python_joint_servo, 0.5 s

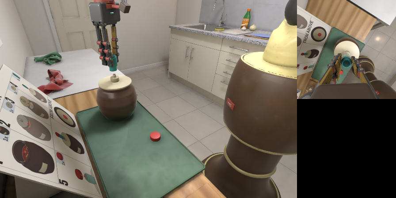R joints 0 27 22 75 0 56 30, 703 0 251, 0 0 -100, -50 -87 0, 34. Torso joints 243. Camera 583 590 431, -2 -85 -52, -100 3 -1
arm.servo_j([0.004, 0.477, 0.381, 1.302, 0.005, 0.973, 0.518])
arm.gripper.move(0.034)
torso.move(0.243)

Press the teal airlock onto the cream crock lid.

arm.servo_j([0.004, 0.500, 0.403, 1.306, 0.005, 0.926, 0.517])
arm.gripper.move(0.024)
